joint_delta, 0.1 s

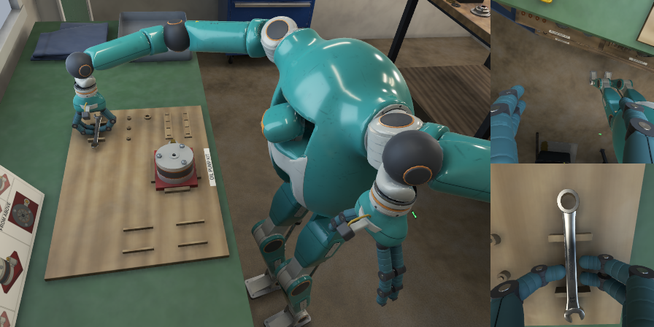R joints 70 61 -55 63 82 -87 29, 566 -404 18, 0 1 -100, 97 -24 -1, 16, tips 0 -17 130, 12 16 131, -12 16 131. L joints 95 128 -61 134 -57 96 -59, 233 399 265, 1 0 -100, 0 -100 0, 126, tips 0 75 145, 12 -74 147, -12 -74 147. Torso joints 471. Base. Camera 602 619 822, -36 -62 -69, -90 43 7

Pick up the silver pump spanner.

R500500500500500500500491t500504500i500494500m500494500 B500500500
